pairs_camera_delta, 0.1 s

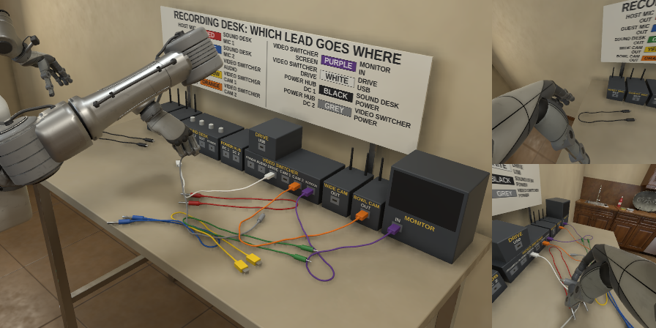R -156 -30 1404, 31 68 67, 69 33 -64, 0, tips 18 39 122, 19 62 123, 7 49 67, -11 46 60. L -615 -259 1640, 42 82 39, -6 46 -89, 104, tips 9 10 133, 25 -112 135, 6 -113 135, -11 -113 131. Base. Camera 1609, 0 -89 -45

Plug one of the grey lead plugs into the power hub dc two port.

R: position x=+0 y=+0 z=+0 grip=-1 thumb thumb_x=-3 thumb_y=+9 thumb_z=-3 index index_x=+2 index_y=-8 index_z=-4 middle middle_x=+0 middle_y=+0 middle_z=+0 ring ring_x=+0 ring_y=-1 ring_z=+1 | L: position x=+0 y=+0 z=+0 | base forward=+0 left=+0 turn_left=+0.0
